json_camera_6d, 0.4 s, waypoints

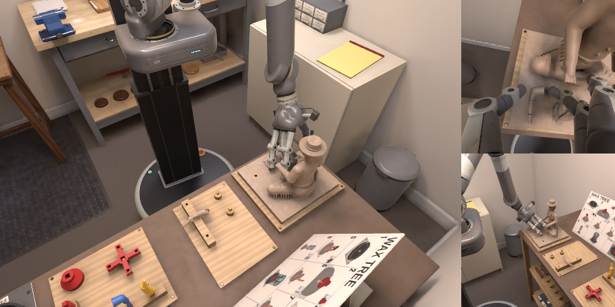R 221 2 939, 26 89 37, -76 43 -49, 43, tips 0 -36 175, 30 99 175, 0 30 177, -30 95 176. Camera 774, -1 -65 -76
{"arm": {"position": [0.221, 0.002, 0.939], "rotation": [0.589, 0.151, -0.794, -0.764, 0.426, -0.485], "gripper": 0.043, "thumb": [0.000, -0.036, 0.175], "index": [0.030, 0.099, 0.175], "middle": [0.000, 0.030, 0.177], "ring": [-0.030, 0.095, 0.176]}}

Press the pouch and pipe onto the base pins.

{"arm": {"position": [0.222, 0.002, 0.941], "rotation": [0.590, 0.152, -0.793, -0.763, 0.426, -0.486], "gripper": 0.043, "thumb": [0.000, -0.032, 0.177], "index": [0.030, 0.099, 0.175], "middle": [0.000, 0.032, 0.177], "ring": [-0.030, 0.095, 0.176]}}
